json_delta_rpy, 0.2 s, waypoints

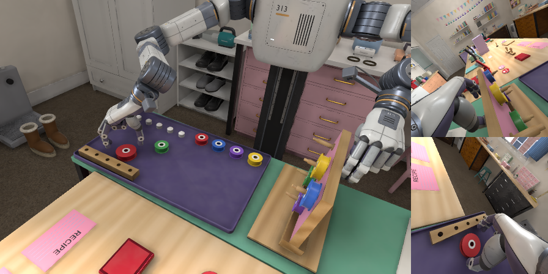R 635 -317 54, 0 0 -100, 53 -85 0, 71, tips 15 4 125, 24 90 126, 6 89 126, -10 40 66, -21 39 60. L 587 237 162, 28 -16 -95, -96 4 -29, 46, tips 15 -16 124, 24 -77 125, 7 -77 125, -10 -40 66, -21 -39 59. Base. Camera 1086 122 535, -73 -31 -60, -43 90 6

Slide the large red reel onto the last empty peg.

{"right": {"position": {"x": 0.0, "y": -0.2, "z": -16.1}, "grip": 0.69, "thumb": {"thumb_x": -0.1, "thumb_y": 2.2, "thumb_z": 0.0}, "index": {"index_x": 0.0, "index_y": -2.3, "index_z": 0.0}, "middle": {"middle_x": 0.0, "middle_y": -1.8, "middle_z": 0.0}, "ring": {"ring_x": -0.1, "ring_y": 0.1, "ring_z": -0.7}, "little": {"little_x": 0.2, "little_y": 0.0, "little_z": 0.1}}, "left": {"position": {"x": -0.1, "y": -0.4, "z": -0.1}, "rotation": {"roll": 0.0, "pitch": 0.0, "yaw": -0.1}, "thumb": {"thumb_x": 0.2, "thumb_y": 0.6, "thumb_z": 0.4}, "index": {"index_x": -0.1, "index_y": -0.4, "index_z": 0.0}, "middle": {"middle_x": 0.0, "middle_y": 0.1, "middle_z": 0.0}, "ring": {"ring_x": -0.1, "ring_y": 0.5, "ring_z": 0.3}, "little": {"little_x": 0.3, "little_y": -0.1, "little_z": -0.7}}, "base": {"forward": 0.0, "left": 0.2, "turn_left": 0.0}}
